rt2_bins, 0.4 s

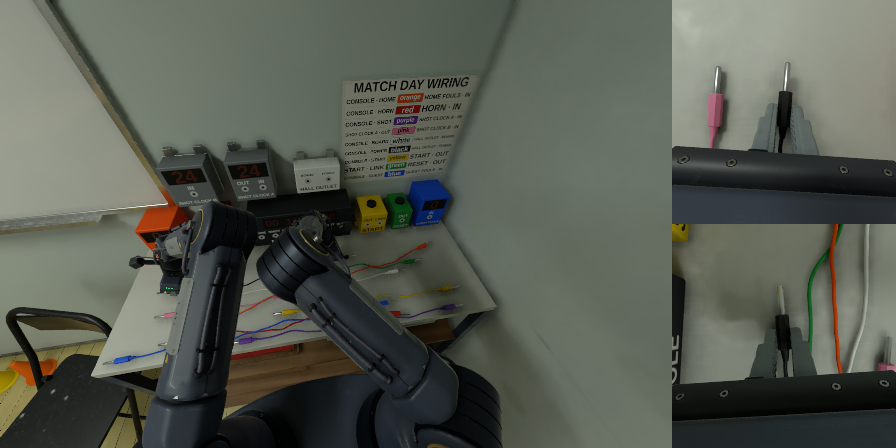R 545 -111 27, 8 -42 -91, -98 -17 0, 13. L 508 431 28, 0 42 -91, 100 1 0, 13. Base. Camera 54 -12 725, 68 -11 -72, -16 -99 0

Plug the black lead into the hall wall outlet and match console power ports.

0 128 133 149 129 126 172 254 130 122 194 128 122 75 255 128 128 128
